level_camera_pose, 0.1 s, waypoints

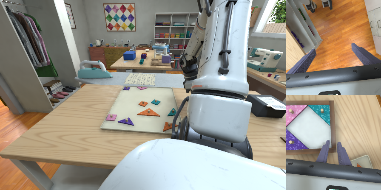R 292 355 475, 33 92 -21, -54 0 -84, 27. L -459 55 -101, 0 100 0, -37 0 -93, 128. Base. Head -68 30. Camera 418, 0 50 87, 100 0 0
R573589369533592479446500416027 L385514225500600500463500407128 B500500500 E500500

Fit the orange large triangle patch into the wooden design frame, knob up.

R547589372518597485435500424027 E502499
